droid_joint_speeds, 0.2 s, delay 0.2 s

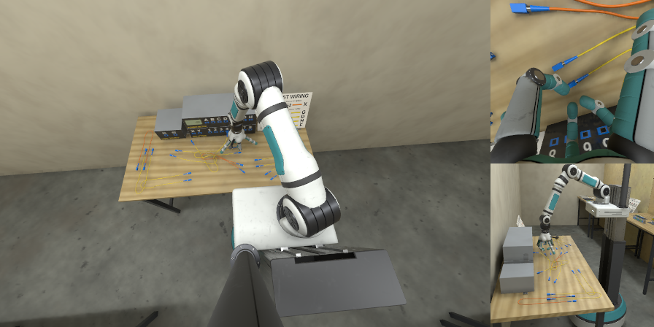R joints -21 59 96 0 25 8, 556 188 39, 0 0 -100, 98 21 0, 24, tips 0 -20 133, 113 -37 129, 12 16 133, -11 17 133, -112 -36 130. Torso joints 867. Base. Camera 3 184 950, 41 -3 -91, -8 -100 0

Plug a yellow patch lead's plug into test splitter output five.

[0.02, 0.34, -0.22, -0.01, -0.12, 0.03, 0.85, 0.000, 0.000, 0.000, 0.000, 0.000, 0.000, 0.000, 0.000, 0.000, 0.000, 0.000, 0.000, 0.000, 0.000, 0.000, 0.000, 0.000, 0.000, 0.00]
